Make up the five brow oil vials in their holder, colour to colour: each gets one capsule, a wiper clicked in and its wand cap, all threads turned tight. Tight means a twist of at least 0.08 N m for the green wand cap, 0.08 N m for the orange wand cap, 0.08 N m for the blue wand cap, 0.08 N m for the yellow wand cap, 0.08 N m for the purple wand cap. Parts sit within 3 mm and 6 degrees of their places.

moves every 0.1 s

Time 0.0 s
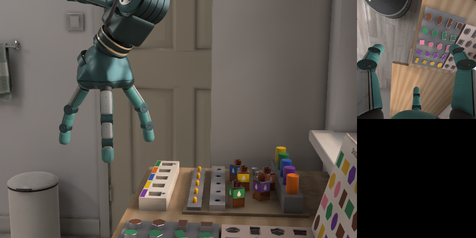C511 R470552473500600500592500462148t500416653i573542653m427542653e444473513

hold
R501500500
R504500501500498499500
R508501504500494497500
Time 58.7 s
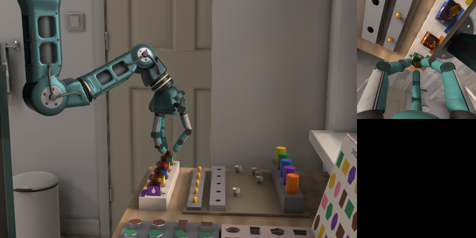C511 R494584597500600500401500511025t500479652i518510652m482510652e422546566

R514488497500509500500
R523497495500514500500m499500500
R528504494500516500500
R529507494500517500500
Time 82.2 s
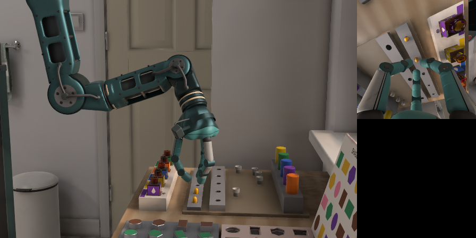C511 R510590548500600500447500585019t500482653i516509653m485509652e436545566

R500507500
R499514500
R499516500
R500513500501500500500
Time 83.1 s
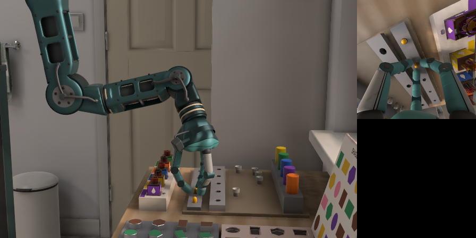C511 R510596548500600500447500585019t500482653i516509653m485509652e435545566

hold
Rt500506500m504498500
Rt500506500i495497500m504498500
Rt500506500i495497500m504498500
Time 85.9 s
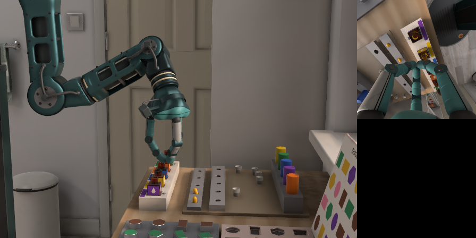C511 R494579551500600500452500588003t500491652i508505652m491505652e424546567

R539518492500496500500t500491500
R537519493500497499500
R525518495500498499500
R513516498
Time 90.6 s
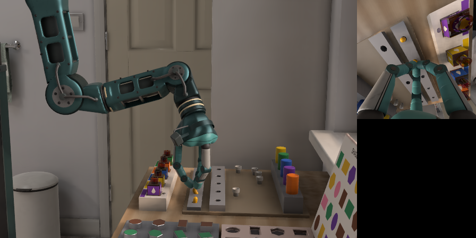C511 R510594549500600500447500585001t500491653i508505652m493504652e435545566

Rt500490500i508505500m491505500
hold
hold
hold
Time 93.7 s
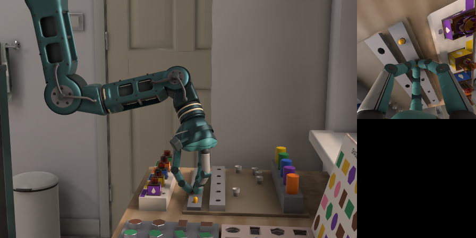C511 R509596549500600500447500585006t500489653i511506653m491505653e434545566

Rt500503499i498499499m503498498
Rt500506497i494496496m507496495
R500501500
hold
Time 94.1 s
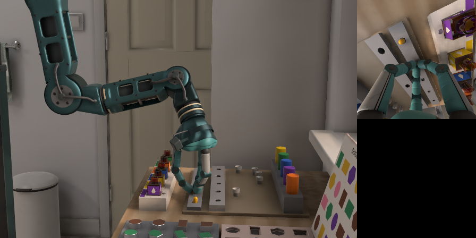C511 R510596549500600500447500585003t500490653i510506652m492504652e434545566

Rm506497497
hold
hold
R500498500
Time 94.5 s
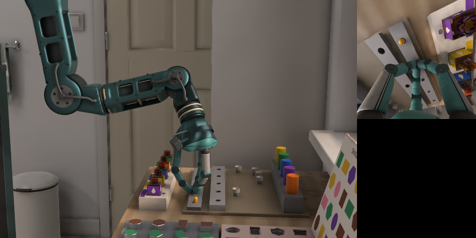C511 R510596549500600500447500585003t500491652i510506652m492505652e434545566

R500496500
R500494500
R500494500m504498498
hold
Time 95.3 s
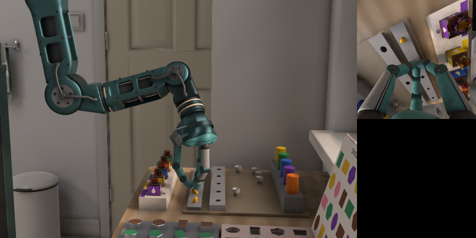C511 R509594549500600500447500585000t500492654i508505653m493504654e435545566

Rt500505498i496498498m505497497
Rt500507497i494497497m507496496
hold
Rm507496496
Rt500505497
Rt500500498i499500498m502499498
Rt500492499i505503499m494503499
Rt500489499i508505500m490506499
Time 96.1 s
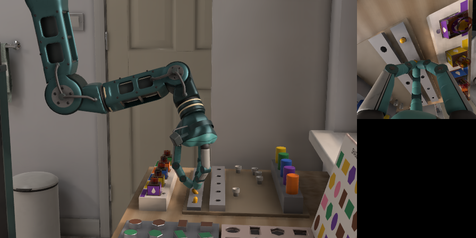C511 R509594549500600500447500585005t500489653i509505652m491505652e435545566

Rm491505500
hold
Rt500499500
hold
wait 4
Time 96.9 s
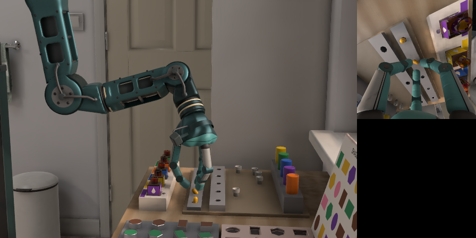C511 R509594549500600500447500585020t500482653i516509653m484509653e435545566

R500497500
R500491500
R500488500
R500492500
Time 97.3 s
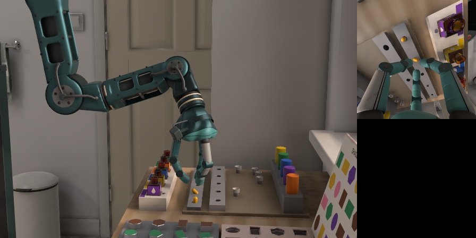C511 R509590549500600500447500585020t500482653i516509653m484509653e435545566

hold
hold
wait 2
R500500500500504500500
R500500500500508500500
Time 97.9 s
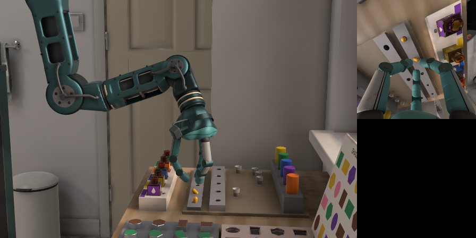C511 R509590549500600500449500586020t500482653i516509653m484509653e436545566

R500500500500512500500
R500500500500516500500
R500500500500517500500
R499500500500516500500
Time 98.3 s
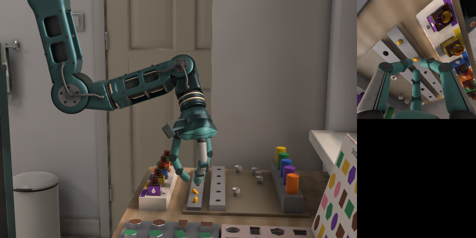C511 R509590549500600500469500595020t500482653i516509653m484509653e439545567

R499500500500513501500
R500500500500509501500
R500500500499505500500
R500500500
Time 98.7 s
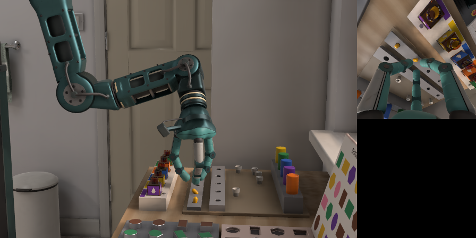C511 R509590549500600500483500599020t500482653i516509653m484509653e441544567

hold
hold
hold
R501507499
R501514498501500500500
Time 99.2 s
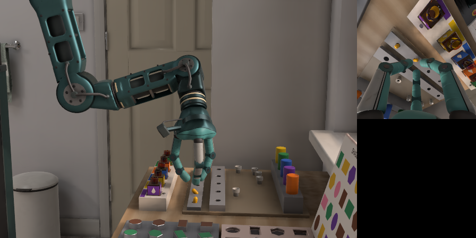C511 R509591548500600499483501599020t500482653i516509653m484509653e441544567

R501515498
R500513499
R500507500
R500502500
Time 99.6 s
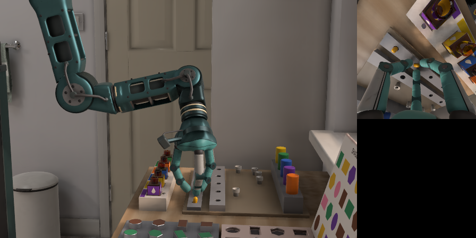C511 R510597548500600501483500599020t500482653i516509653m484509653e441544567

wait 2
Rt500505500i495497500m505497500
hold
Rt500505500i495497500m505497500
Rt500505500i499499500m505497500
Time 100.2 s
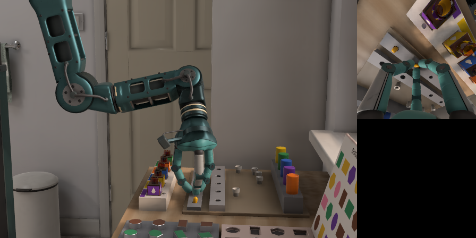C511 R510597548500600500483500599011t500487653i512507653m488507653e441544567

Rt500505500m505497500
Rt500505500i500500499m505497499
Rt500505500m501499499
Rt500501499i496498498m504498498
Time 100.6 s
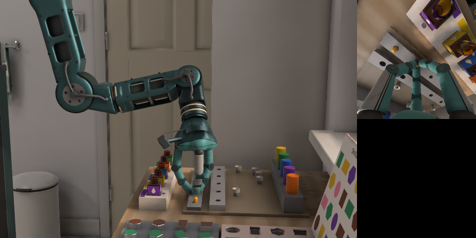C511 R510596548500600500483500599006t500492653i513507653m491505653e441544567

Rt500504497i491495496m508495495
Rm509495495
Rt500503498i493496497m507496496
Rt500502499i495497498m506497497
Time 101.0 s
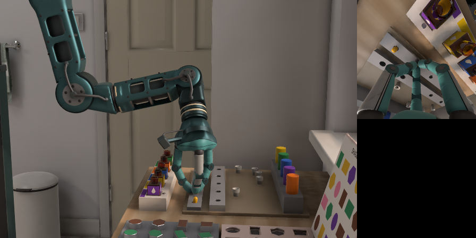C511 R510596548500600500483500599003t500493652i511506653m492505653e441544567

hold
hold
R500498500
R500496500
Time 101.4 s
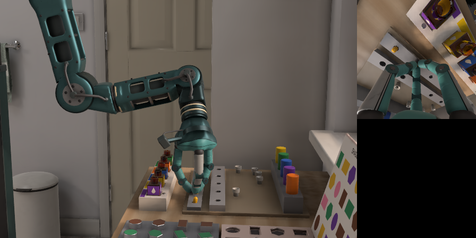C511 R510596548500600500483500599002t500493652i511506653m493504652e441544567

R500494500i495497497
R500494500
R500496500
Rt500500501i500500501m500500501
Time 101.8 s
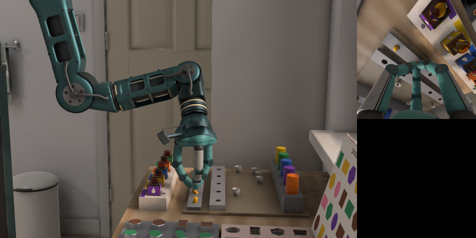C511 R510594548500600500483500599000t500492652i508505651m494503652e441544567

Rt500503501i498499501m502499501
Ri497498501
Ri496497500
Rt500505498i496498498m505497497
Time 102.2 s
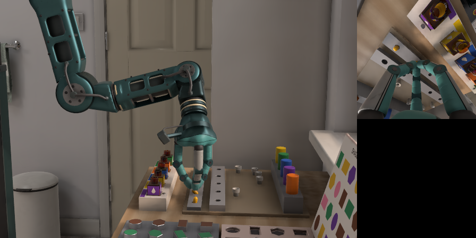C511 R509594548500600500483500599000t500492654i508504654m493504654e441544567

Rt500507497i494497497m507496496
Rt500506497
Rt500506497i495497497m507496496
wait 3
R498497501t500504497m506497497
R495493503t500498498i500500498m500500498
R494492504499499499500t500491499i506503499m493504499
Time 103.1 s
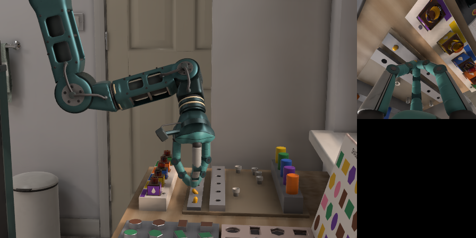C511 R508592549500600500483500599001t500491653i508505652m493504653e440544567

R495493503t500489499i508505500m490506499
Rm492505500
Rt500496500
R500500500
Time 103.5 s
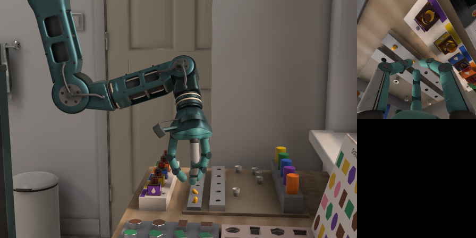C511 R507591549501600499483501598020t500481652i515509653m484509652e439545567

Rt500501500
hold
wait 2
R500501500500498500500
R500501500500496500500
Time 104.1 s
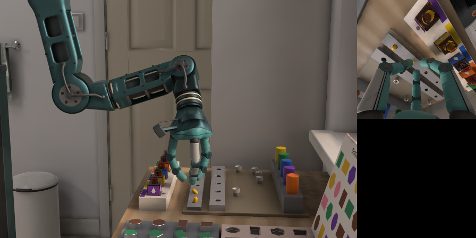C511 R507591549501600500481501598019t500482652i516509653m484509652e438545567

R500501499500495501500
R500501499500494501500
R500501499500494500500
R500501499500495500500
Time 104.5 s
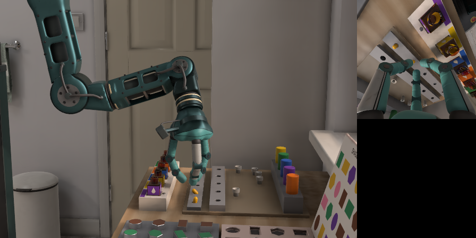C511 R507591549500600500473500596019t500482652i516509653m484509652e437545567

R500501499500495500500
R500501500500495500500
R501501500500495500500
R501501500500495501500
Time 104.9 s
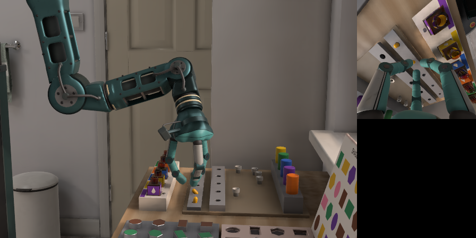C511 R507592549500600500466500594019t500482652i516509653m484509652e436545567

R500501499500494501500
R500500499501495500500
R500501499501495500500
R500501499500495500500
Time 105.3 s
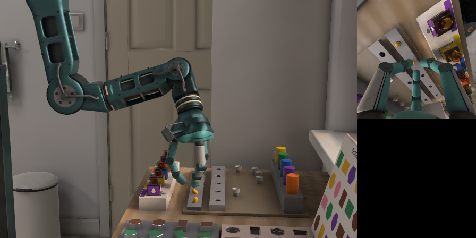C511 R508592548499600500459499591019t500482652i516509653m484509652e436545567

R500501499500495500500
R500501500500495500500
R500501500500495501500
R500502499500495501500
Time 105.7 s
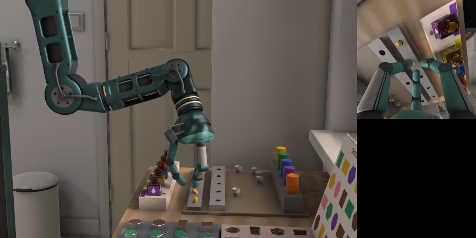C511 R507592548498600500452499588019t500482652i516509653m484509652e435545566

R500505499500497500500
R499509500
R499510501
R500509500
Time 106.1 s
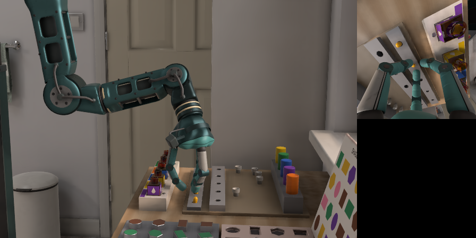C511 R507596548498600500449499586019t500482652i516509653m484509652e434545566

R500506500
hold
hold
Rt500502501m502499501
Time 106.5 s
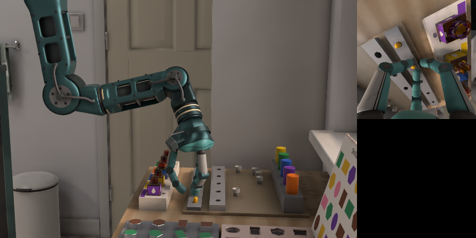C511 R507597548499600500449499586019t500483652i516509653m484509652e434545566

hold
R500501500
Rt500502500m502499500
Rt500503500
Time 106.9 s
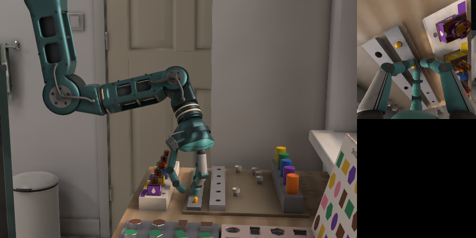C511 R507597548499600500449499586017t500484653i516509653m486508653e434545566

hold
hold
Rt500500499m502499500
Rt500499499
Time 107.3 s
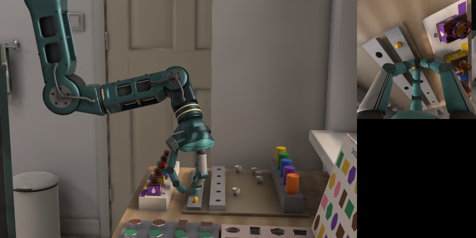C511 R508597548499600500449499586014t500487653i516509653m487507653e434545566

hold
Rt500499500
hold
hold
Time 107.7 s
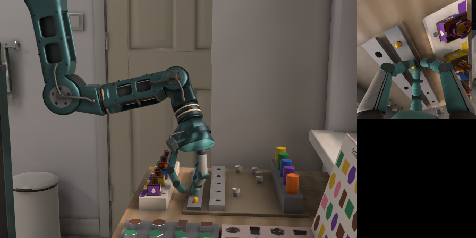C511 R508597548499600500449499586014t500485652i516509653m488507653e434545566

Rt500501500
hold
R499499500
R499494500
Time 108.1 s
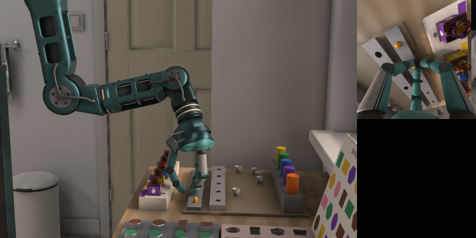C511 R507597548498600500449499586014t500486652i516509653m488507653e434545566

R498486500499499502500t500501500
R493480501498498505500
R487478502498497509500t500502500
R482479503498497513500
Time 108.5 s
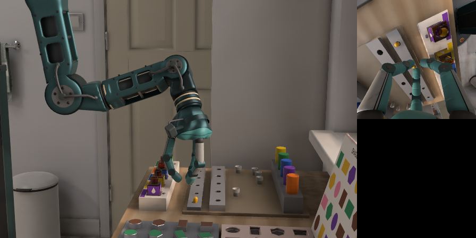C511 R504589548491600498447497585014t500486653i516509653m488507653e435545567

R479480503497497515500
R478483505498496515500t500500499
R479485506499496515500t500499500
R479488507499497515500t500498500
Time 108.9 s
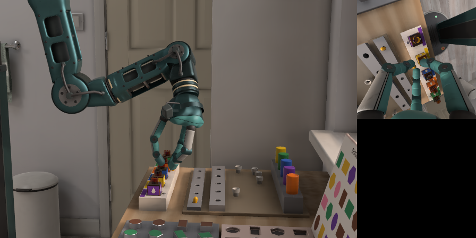C511 R494581550470595494444488582014t500486652i516509653m488507653e439545567

R482493507499497513500
R487500505500498510500
R492505503500499506500t500501500
R496504501500499503500
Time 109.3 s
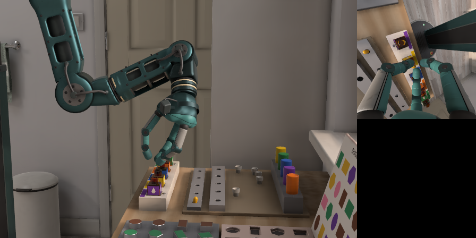C511 R487580553457590492444480581014t500485653i516509653m488507653e440544568

hold
hold
hold
hold
R501502499501501500500
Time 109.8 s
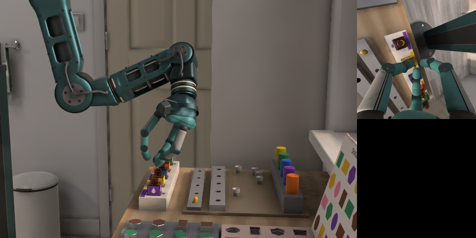C511 R487581553456589492444480580014t500486653i516509653m488507653e440544568

R502504499503501500500
R501505499
R500505500
R499506500
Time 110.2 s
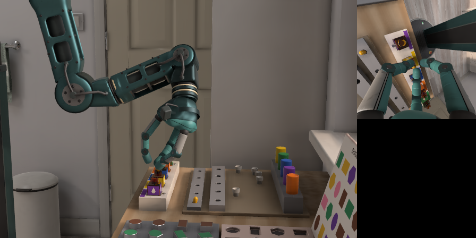C511 R488583552456589494445477580014t500486653i516509653m488507653e440544568

R500505500
R500503500
hold
Rt500501499
